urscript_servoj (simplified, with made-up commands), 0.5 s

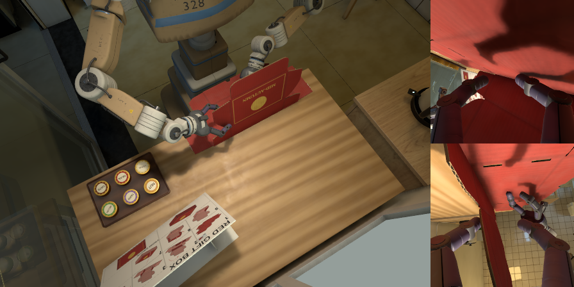R joints 68 43 -71 80 -58 31 -45, 434 -135 907, -4 84 -54, -99 4 13, 50, tips 0 -37 145, 0 30 146. L joints 36 27 -77 111 -6 -43 -14, 389 -23 826, 54 -65 -53, 53 76 -39, 38, tips 0 27 146, 0 -28 146. Torso joints 473. Base. Camera 801 -361 1808, -31 16 -94, 48 88 -1
right: servoj([1.1896, 0.7471, -1.2350, 1.4033, -1.0169, 0.5457, -0.7841])
right: rq_move(154)
right: set_thumb([0.000, -0.037, 0.145])
right: set_index([0.000, 0.030, 0.146])
left: servoj([0.6315, 0.4775, -1.3375, 1.9425, -0.0969, -0.7438, -0.2369])
left: rq_move(178)
left: set_thumb([0.000, 0.027, 0.146])
left: set_index([0.000, -0.028, 0.146])
set_torso([0.473])
set_base([0.000, 0.000, 0.0000])

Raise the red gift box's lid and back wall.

right: servoj([1.2352, 0.5326, -1.2047, 0.9547, -1.0646, 0.5907, -0.4547])
right: rq_move(195)
right: set_thumb([0.000, -0.028, 0.146])
right: set_index([0.000, 0.027, 0.147])
left: servoj([0.6290, 0.4766, -1.3404, 1.9208, -0.1052, -0.7254, -0.2323])
left: rq_move(147)
left: set_thumb([0.000, 0.041, 0.148])
set_base([0.000, 0.000, 0.0005])
